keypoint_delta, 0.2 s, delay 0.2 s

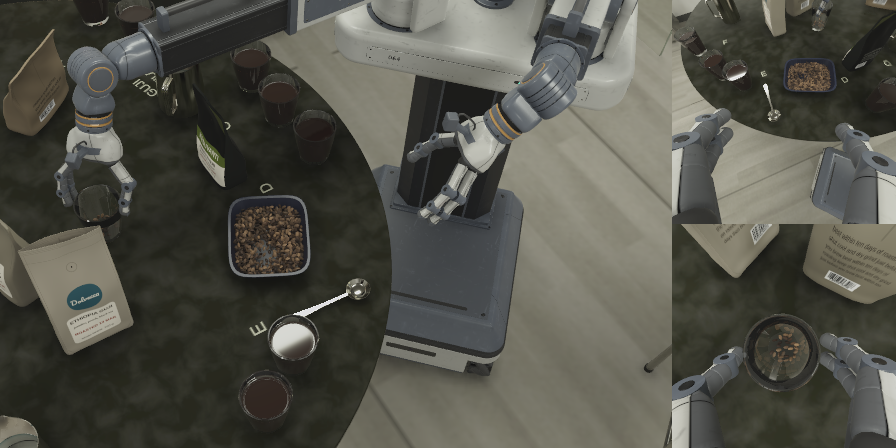R -372 1212 906, -9 93 -37, -97 0 24, 83, tips 0 -52 145, 12 47 147, -12 48 147. L 182 1064 845, -66 73 -16, -12 11 99, 116, tips 0 67 146, 12 -66 147, -12 -66 147. Camera 1297, 3 81 58, 100 -4 0

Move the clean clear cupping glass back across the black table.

R503435515533500493467500509t500485500i500519500m500519499 L500500500499501504500500495t500500500i500499500m500500500
